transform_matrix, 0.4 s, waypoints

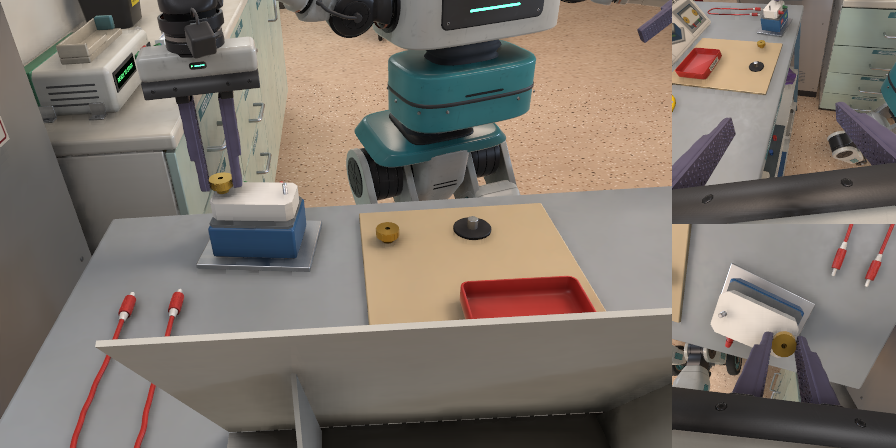R 398 -540 106, 0 0 -100, -15 -99 0, 29. L 451 110 188, -9 -82 -56, -100 4 9, 128. Camera 1065 -589 449, -80 24 -55, 32 95 -6
right matrix: 0.988 -0.153 -0.002 0.398 -0.153 -0.988 -0.003 -0.540 -0.001 0.003 -1.000 0.106; gripper: 0.029
left matrix: 0.047 -0.995 -0.085 0.451 -0.566 0.044 -0.823 0.110 0.823 0.087 -0.561 0.188; gripper: 0.128

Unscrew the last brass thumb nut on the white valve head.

right matrix: 0.780 0.626 -0.001 0.398 0.626 -0.780 -0.002 -0.539 -0.002 0.001 -1.000 0.106; gripper: 0.021
